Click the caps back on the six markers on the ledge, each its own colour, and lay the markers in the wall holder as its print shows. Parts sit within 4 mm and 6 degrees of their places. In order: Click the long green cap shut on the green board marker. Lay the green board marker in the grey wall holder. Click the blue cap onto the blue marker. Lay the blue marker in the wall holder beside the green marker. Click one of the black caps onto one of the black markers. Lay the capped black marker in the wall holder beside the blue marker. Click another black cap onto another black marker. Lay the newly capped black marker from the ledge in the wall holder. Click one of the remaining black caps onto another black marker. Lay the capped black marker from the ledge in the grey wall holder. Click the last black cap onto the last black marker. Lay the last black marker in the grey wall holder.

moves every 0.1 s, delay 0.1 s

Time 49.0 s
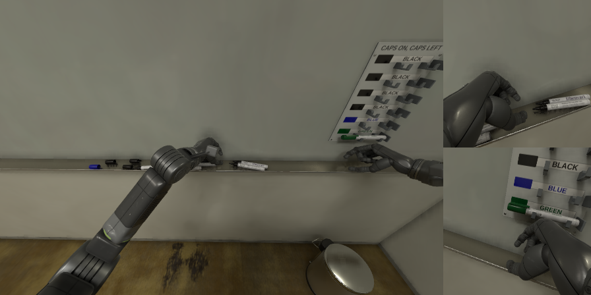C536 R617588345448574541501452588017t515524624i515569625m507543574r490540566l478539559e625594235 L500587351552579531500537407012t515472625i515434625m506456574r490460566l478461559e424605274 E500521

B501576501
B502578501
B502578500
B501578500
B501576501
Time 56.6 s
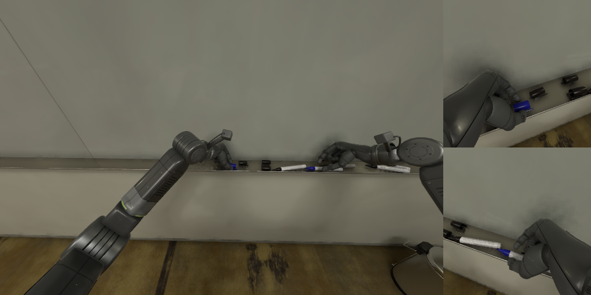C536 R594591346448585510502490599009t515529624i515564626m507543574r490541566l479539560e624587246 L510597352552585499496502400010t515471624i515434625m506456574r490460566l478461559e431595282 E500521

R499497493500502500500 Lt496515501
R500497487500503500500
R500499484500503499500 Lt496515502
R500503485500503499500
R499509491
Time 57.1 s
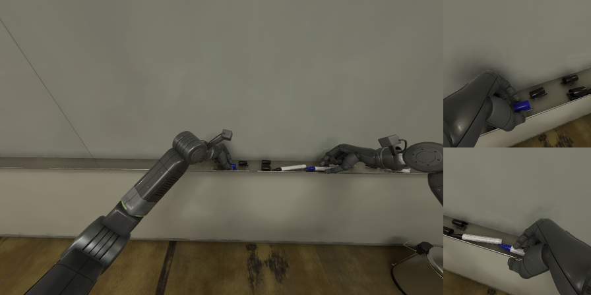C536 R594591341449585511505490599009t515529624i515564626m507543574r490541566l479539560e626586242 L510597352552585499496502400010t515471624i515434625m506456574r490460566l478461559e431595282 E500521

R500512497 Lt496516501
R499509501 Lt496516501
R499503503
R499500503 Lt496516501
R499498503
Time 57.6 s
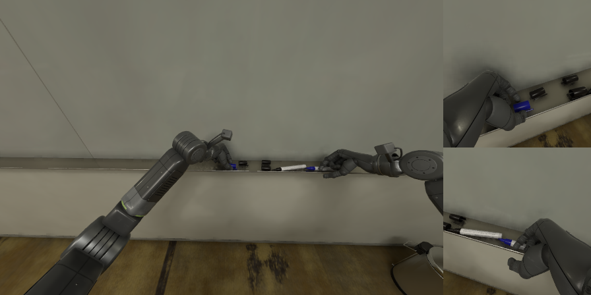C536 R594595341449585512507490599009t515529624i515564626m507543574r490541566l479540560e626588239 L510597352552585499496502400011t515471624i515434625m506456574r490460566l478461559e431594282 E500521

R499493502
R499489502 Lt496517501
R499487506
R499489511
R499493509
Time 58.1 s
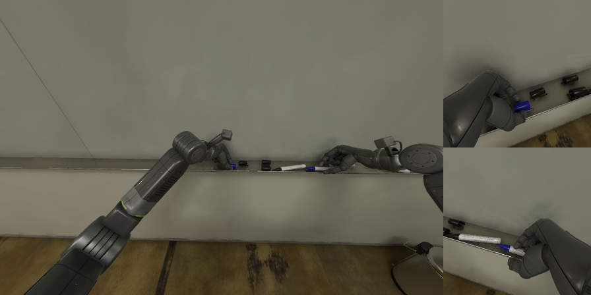C536 R594592344449585512507490599009t515529624i515564626m507543574r490541566l479540560e625587242 L510597352552585500496502400011t515471624i515434625m506456574r490460566l478461559e431595282 E500521

hold
Lt495517502
hold
hold
R499498493
R499497487501499501500
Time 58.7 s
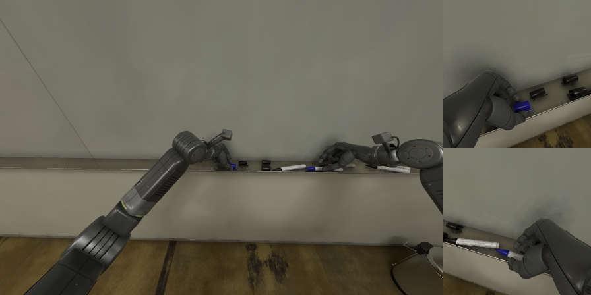C536 R594591346449585512507490599009t515529624i515564626m507543574r490541566l479540560e624587245 L510597352552585500496502400011t515471625i515434625m506456574r490460566l478461559e431594282 E500521

R499499483
R499502485500498500500
R499508491
R499511497500499500500 Lt495518501
R499509501
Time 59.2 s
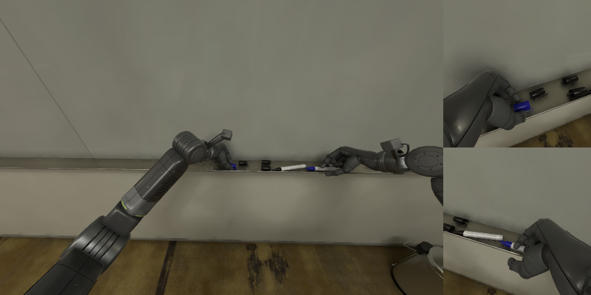C536 R594593340448585511505490599009t515529624i515564626m507543574r490541566l479540560e627587239 L510597353553585500496502400011t515471625i515434625m506456574r490460566l478461559e431594282 E500521

R499503503
R499500503
R499498503 Lt496518500
R499493502
R499488502
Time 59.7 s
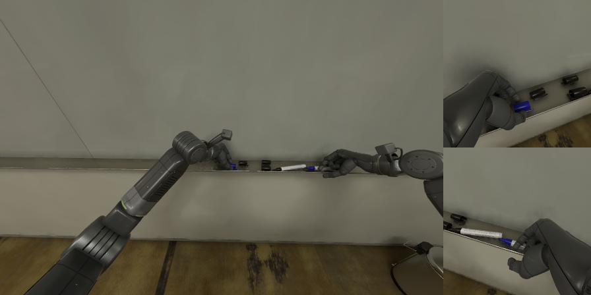C536 R594595342448585511504490599009t515529624i515564626m507543574r490541566l479540560e626588240 L510597352553585500496502400011t515471625i515434625m506456574r490460566l478461559e431594282 E500521

R499487506 Lt495518501
R499490511
R499494509
hold
hold
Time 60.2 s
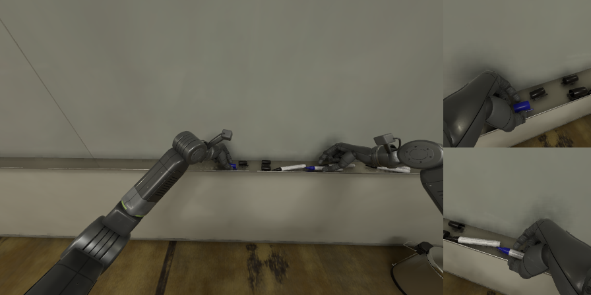C536 R594591346448585511504490599009t515529624i515564626m507543574r490541566l479540560e624587245 L510597352553585500496502400011t515472624i515434625m506456574r490460566l478461559e431594282 E500521

hold
hold
R499497503499501500500
R500497508497501500500
R499499510496500500500 Lt496517502
R499503508496500500500
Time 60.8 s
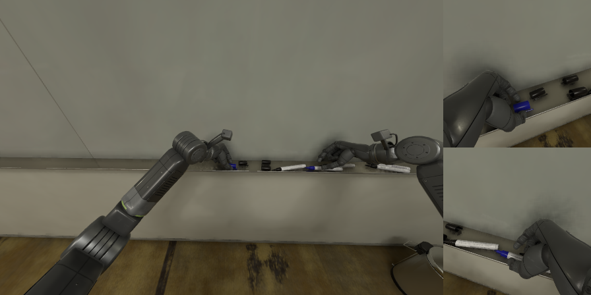C536 R595591348448585509505492600009t515529624i515564626m507543574r490541566l479540560e623587248 L510597352552585500496502400011t515472624i515434625m506456574r490460566l478461559e431594282 E500521

R499508504497501500500
R500512502496501500500
R500512500496500500500
R499509500496500500500
hold
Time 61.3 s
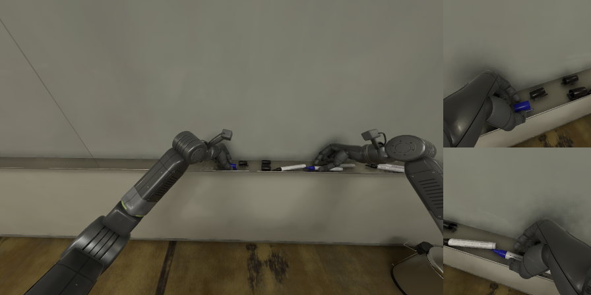C536 R595596350447585503506499600010t515529624i515564626m507543574r490541566l479540560e621587252 L510597352552585500496502400011t515471624i515434625m506456574r490460566l478461559e431594282 E500521

hold
Rt500499501
hold
hold
hold
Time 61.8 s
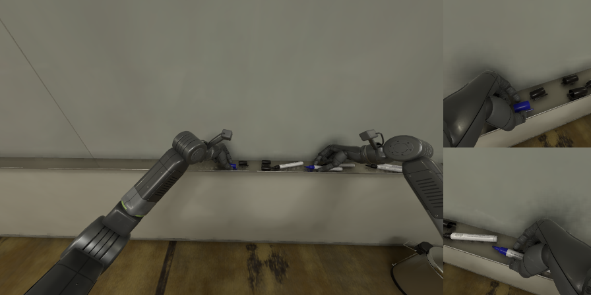C536 R595597350448585502506501600008t515530624i515564626m507543574r490541566l479540560e620587252 L510597352552585500496502400011t515471624i515434625m506456574r490460566l478461559e431594282 E500521

Ri499500499
hold
Rt500498501
Rt500504500i500497500 Lt498503501i500504500
Rt500505500 Lt499498500
Rt500506500 Lt500497500i501505500
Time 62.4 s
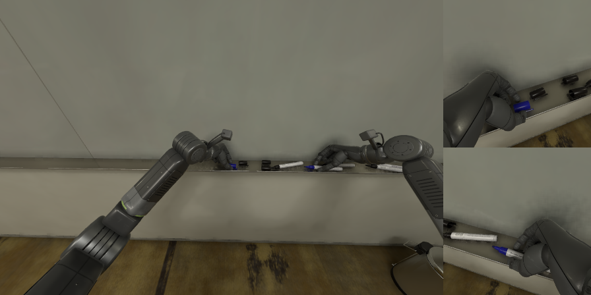C536 R595597350448585502506501600008t515531625i515563625m507543574r490541566l479540560e620587252 L510597352552585499496502400010t515471624i515435625m506456574r490460566l478461559e431594282 E500521

R499499499500500500500t499505500i500497501 Lt500497500i501505500
Rt499502499i500498500 Lt500501500i500502499
R499500500t500506498i501494498m500500498r500500498l500500498 Lt500497499i501506498m500500499r500500498l501500499
Rt501510496i502490496m500500497r500500497 Lt500492497i501510496m500500497r500500497l501500497
Rt501511496i502490496m500500497l501500497 Lt500491497i501511497
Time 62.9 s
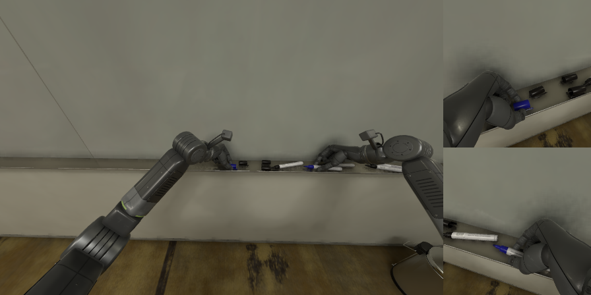C536 R595597350448585502506501600003t515534625i515561626m507543574r490541566l479540559e620587253 L510597352552585499496501400005t516468624i516438625m506456574r490460566l479461559e431595282 E500521

R499498499t500512496i501490497m500500497r500500497 L500498499t500490497m500500497r500500497l501500497
R499495499t500510497i501492497m500500497r500500497l501501498 L499495499m500500497r500500497
R499491498t499506499i500495499m500500497r500500497l500500498 L499491498m500500497l500500498
R499485498t500505499i501496499m500500497r500500497l500500498 L499485498t501494499i501506498m500500497r500500497l500500498
R500482497503500500500m500500497r500501498l500500498 L499483498503499500500t501497500i501503499m500500497l500499498
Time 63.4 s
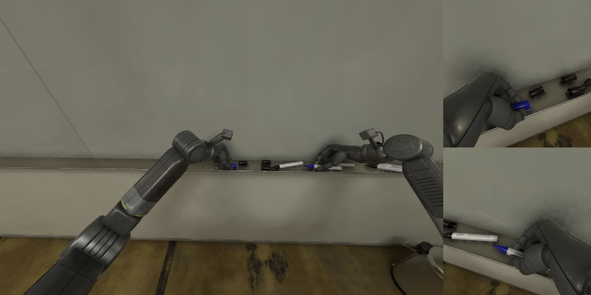C536 R595596350448585502506501600002t515535624i516560625m507544569r490540561l479540556e620586253 L510596352552585499496501400004t515467624i516440625m506456569r491460561l479461555e431594282 E500521

R500484496510499500500 L499485497509499500500m500500497
R500487495516498499500 L498488497514499499500i500503499r499499499
R500488495519498499500 L498489496517499499500t500496499r499498499
R500488495517498499500 L498490497515499499500t500495498i500504499l500500501
R500493497510499500500e504504489 L499494497509500500500
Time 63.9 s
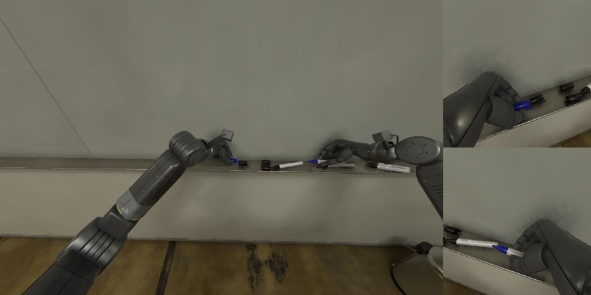C536 R595589349448584517504483598002t515535624i516561625m507544566r491541559l479540554e623588247 L510589351553584514497518402006t515468624i515439625m507456566r490459559l479460553e428595281 E500521

hold
L499499500501500500500
hold
hold
hold
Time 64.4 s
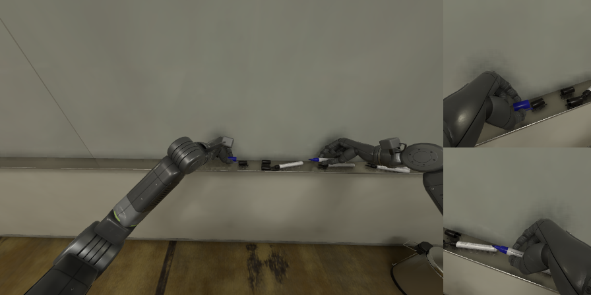C536 R595588349448582523503474597002t515535624i516561625m507544566r491541559l479540554e624589244 L510588351553582521497526403005t515468624i515439625m507456566r490458559l479460554e427597280 E500521

Rt502505499m500500501
R493497498 L497499499
R479495497499500500500 L491497498498500500500
R463493496497500500500 L485496497497500500500
R451493497497500500500 L480495497497500500500
R446494498497500500500i500494498 L479497498497500500500
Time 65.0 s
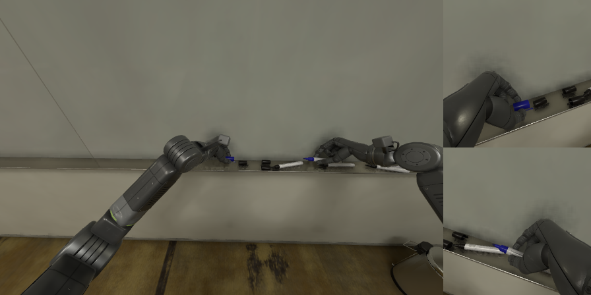C536 R588587348448582522503476597002t516535625i516561625m507544567r491541559l479540554e623589245 L507587351553583519498524403005t515468624i515439625m507456566r490458559l479460554e425596280 E500521

R443496499497500500500i500495498 L478498499496500500500
R443497499496500500500t500506498i500494498 L478499500496500500500
R442498499497500500500t500505498i500495499 L477499500497500500500e484495496
R444498500497500500500t500506498i501495499 L477499500497500500500
R443499500497500500500t500505499 L477500500497500500500
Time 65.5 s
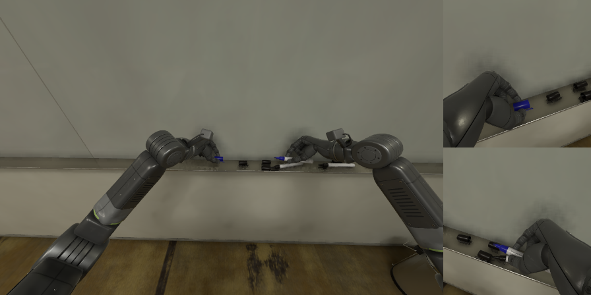C536 R560585348448584517503482598002t516535625i515561625m507544567r491541559l479540554e615591256 L497587351553584514498518402005t515468624i515439625m507456566r490458559l479460554e419595278 E500521

R443500501497500500500 L477501500497500500500
R443501502497500500500 L478501501497500500500
R444501502497500500500 L478501501497500500500
R444501502497500500500 L478502501497500500500
R444502502497500500500 L478503501497500500500
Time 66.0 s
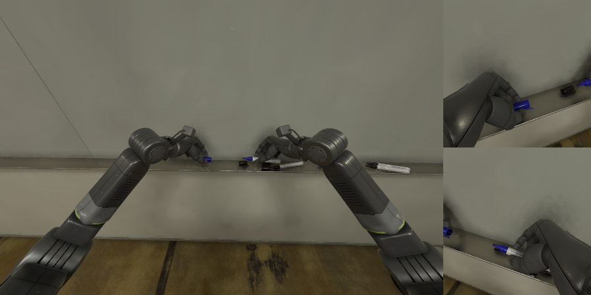C536 R535586349448584513503487599002t516535625i516561625m507544567r491541559l479540554e600594270 L487588351553584510498513401005t515468624i515439625m507456566r490458559l479460554e412594276 E500521

R443503502497500500500 L479503502496500500500
R445505503497500500500 L479504502496500500500
R444506505497500500500 L479505503497500500500
R449509505497500500500 L481506503497500500500
R458510506497500500500e468496511 L486507503497500500500
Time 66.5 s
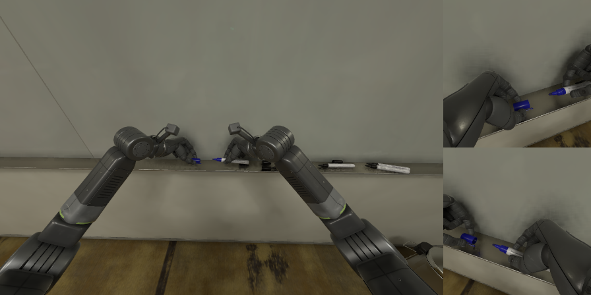C536 R504589351448585507503493600002t516535625i516561625m507544567r491541559l479540554e580593281 L475590353553585504498507400005t515468624i515439625m507456566r490458559l479460554e407593273 E500521

R472512505498500500500 L491507503497500500500
R487511503t501505498 L497510501
R497511500 L500510500500500501500
R501509499 L501509499
R501506499 L501505499
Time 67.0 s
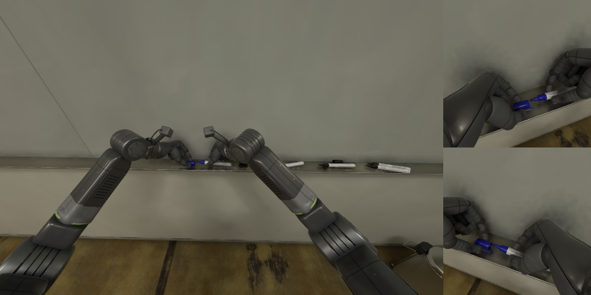C536 R491595353448585504503496600002t516535624i516561625m507544567r491541559l479540554e570593283 L471595354553585501497503400005t515468624i515439625m507456566r490458559l479460554e406594271 E500521

hold
hold
hold
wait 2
R502499499 L501498499
R503499499 L502498499
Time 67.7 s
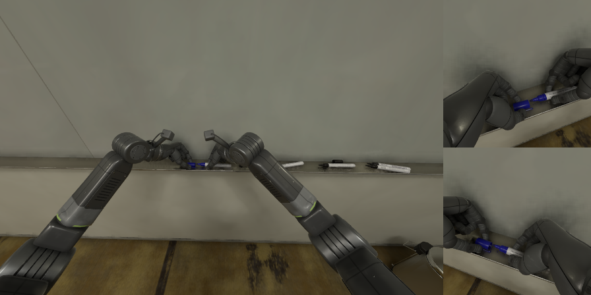C536 R491597353448585505503496600002t516535624i516561625m507544567r491541559l479540554e570594282 L471597354552585501497503400005t515468624i515439625m507456566r490458559l479460554e406595271 E500521

hold
hold
hold
R500498499499497500500 L501498500500498500500
R499497499500495500500 L502498500500496500500
R497497500 L504498500
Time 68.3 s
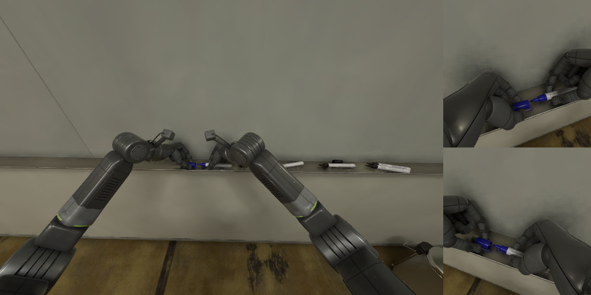C536 R491597353448585504501497600002t516535624i516561625m507544567r491541559l479540554e570594282 L471597354552585502498503400005t515468624i515439625m507456566r490458559l479460554e406595271 E500521

R495498499 L506499499
R494498499 L508499499
R493499499 L508499499
R493499499 L508498499
R494499499 L507498499
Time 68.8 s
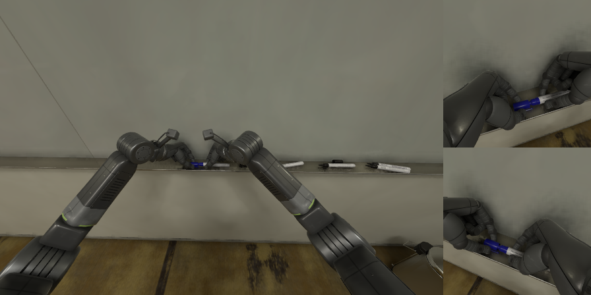C536 R488596353448585502498496600002t516535624i516561625m507544567r491541559l479540554e569593283 L474597354552585503501503400005t515468624i515439625m507456566r490458559l479460554e408595272 E500521

R497498499 L505499498t502496500i501505499m500500501r500500501
hold
hold
Lt501495499i500506499
Rt501506499i501492498m500501499 Lt501493498i501507498r500500499l500499499
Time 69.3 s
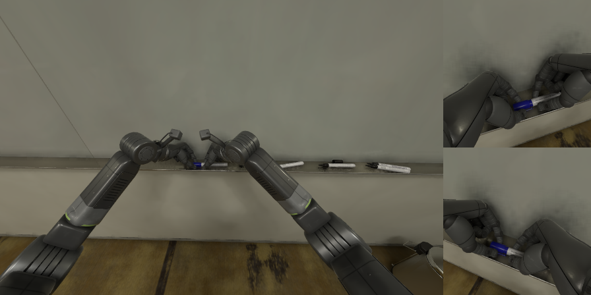C536 R487596353448585502498496600002t516535624i516561625m507544567r491541559l479540554e567593283 L475597354552585503501503400005t516468624i516439625m507456567r490458560l479460554e408595272 E500521

Rt500503499i500496499 L501498499t501497499i501503499
R500498499t500501500i500501500m500499500 Lt501500500i501500500r500500501l500501500
R500497499t500499500m500499501 L501497499501500500500t500501500i500499500r500500501l500501501
R500496498503499500500t500498500i500502500 L501497498503500500500t500502500i499498500
R501496495506501500500t501497500i500502500 L500495495506501500500t500503500i499498500
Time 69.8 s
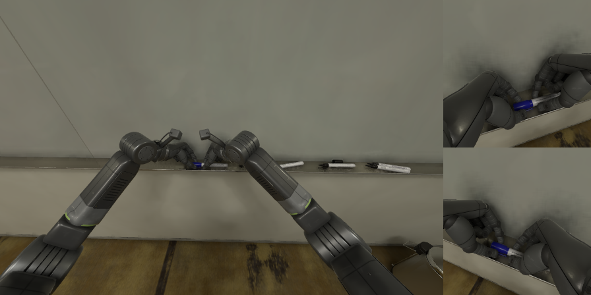C536 R487596353448585502498496600003t515535624i516562625m507543567r491541559l479540554e567593283 L475596354552585503501503400007t516469624i516438626m507456567r490458560l478460554e408595272 E500521

R502495490508504500500t501494500i500505500m500500501r500500501l500500501 L499493490509503500500t500503500i500497500
R503493487509505499500t500489500i500510500m500499503r500500503l500499503 L498492487509503502500t500508500i500492500m500500502r500500502l501500502
R503492486508504497500t499485500i499514500m500499504r499500504l500499504 L498492486508501504500t500512500i500487500m500499503r500502503l501501503
R510493488505502494500t499482500i499517500m499500505l500499504 L497493488505499506500t500516500i500483500m500499504r500502503
R523497490502501491500t500486500m499501504r500500502l500500502 L494497489503499508500t500514500i500486500m500501505r500501503l500501502e491494498
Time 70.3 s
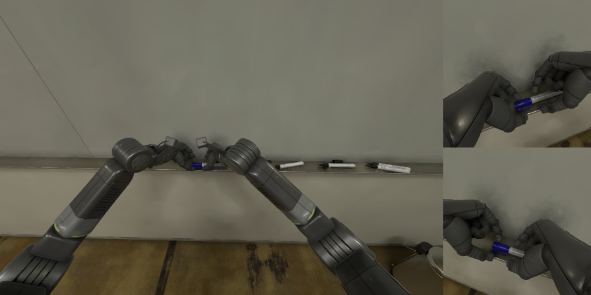C536 R487593349450585516503483599019t515523625i515572625m507542570r490541562l479539556e570596281 L475593350550585513498516401019t515477625i515430626m507456568r490459562l479460556e404597269 E500521

R537499491501502490500r500500502l500500502e527494497 L491500490501499509500l500500502
R547501489501502490500e535495493 L488501490501498510500m500501503r500500502
R547500489501502491500m500500501r500500502e535496491 L488500490501498510500r500500502
R541501490500501491500r500499501 L490499491501498510500l501500501
R527502493500501493500 L493501494501499507500
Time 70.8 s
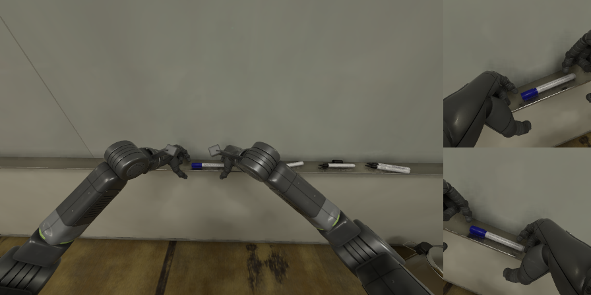C536 R505594345464591520503480598039t515509625i515584625m506543574r490541565l478539560e583594279 L469594345537591517498519402040t515491625i515416626m507457574r490460565l478461559e400595267 E500521

R513505496 L497504497
R503507499500500498500 L499508498500500501500
R500508500 L500508499
R500506500 L500506499
R500503499
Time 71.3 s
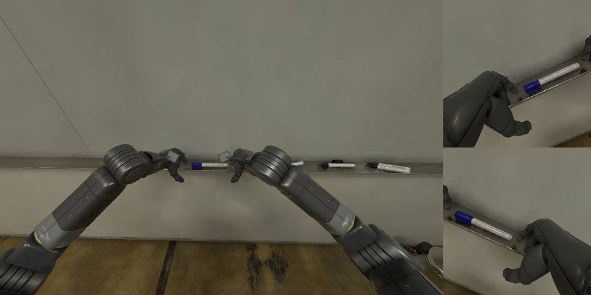C536 R512597343471594520502480598039t515509625i515584625m506543574r490540566l478539560e588595277 L467597344530593518498520402040t515491625i515416626m507456574r490460566l479461560e398595266 E500521

hold
hold
R498499499 L504499499
R495499499 L507499499
L509498499
